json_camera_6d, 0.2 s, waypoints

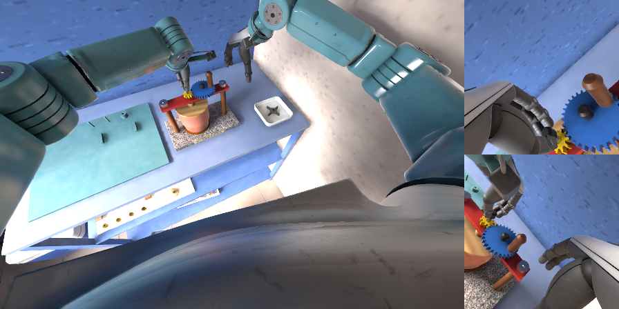R 21 -279 529, 0 47 88, -61 -70 37, 89, tips 15 -5 125, 24 98 125, 6 99 126. L -167 -250 575, -2 45 89, 46 80 -40, 11, tips 15 -33 124, 24 -58 125, 6 -60 126. Base. Camera 625, 0 -47 -88
{"right": {"position": [0.021, -0.279, 0.529], "rotation": [-0.796, 0.533, -0.287, -0.605, -0.702, 0.375], "gripper": 0.089, "thumb": [0.015, -0.005, 0.125], "index": [0.024, 0.098, 0.125], "middle": [0.006, 0.099, 0.126]}, "left": {"position": [-0.167, -0.250, 0.575], "rotation": [0.889, -0.400, 0.221, 0.457, 0.796, -0.396], "gripper": 0.011, "thumb": [0.015, -0.033, 0.124], "index": [0.024, -0.058, 0.125], "middle": [0.006, -0.060, 0.126]}, "base": [0.000, 0.000, 0.000]}

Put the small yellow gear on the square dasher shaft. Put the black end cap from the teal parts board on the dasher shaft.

{"right": {"position": [0.021, -0.279, 0.529], "rotation": [-0.796, 0.533, -0.287, -0.605, -0.702, 0.375], "gripper": 0.090, "thumb": [0.016, -0.005, 0.125], "index": [0.023, 0.098, 0.125], "middle": [0.006, 0.099, 0.126]}, "left": {"position": [-0.166, -0.246, 0.582], "rotation": [0.890, -0.399, 0.222, 0.456, 0.798, -0.394], "gripper": 0.000, "thumb": [0.016, -0.043, 0.121], "index": [0.023, -0.053, 0.123], "middle": [0.006, -0.054, 0.123]}, "base": [0.000, 0.000, 0.000]}
